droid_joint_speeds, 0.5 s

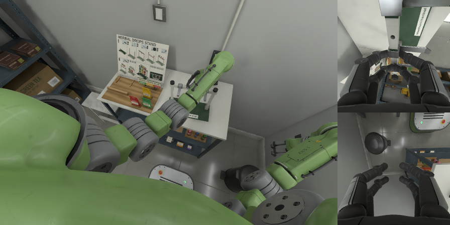R joints 40 -15 71 55 123 144 -6, 400 -465 149, 0 0 -100, 0 100 0, 25, tips 18 -20 147, 18 20 147, -18 21 147, -18 -20 146. L joints -26 37 22 52 87 151 136, 616 61 219, 12 46 -88, -99 -4 -16, 16, tips 19 16 145, 18 -16 145, -18 -4 146, -18 5 146. Torso joints 808. Base. Head 19 61. Camera 96 19 797, 46 16 -87, 33 -94 0

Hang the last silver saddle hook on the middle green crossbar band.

[0.00, 0.00, 0.00, 0.00, 0.00, 0.00, 0.00, 0.80, 0.000, 0.000, 0.000, 0.000, 0.000, 0.000, 0.000, 0.000, 0.000, 0.000, 0.000, 0.000, 0.00, 0.01, -0.01, 0.00, 0.00, 0.00, 0.01, 0.81, 0.000, 0.064, 0.031, 0.000, -0.087, 0.048, 0.000, -0.090, 0.062, 0.000, 0.090, 0.062, 0.000, 0.000, 0.000, 0.000, 0.00, 0.00]
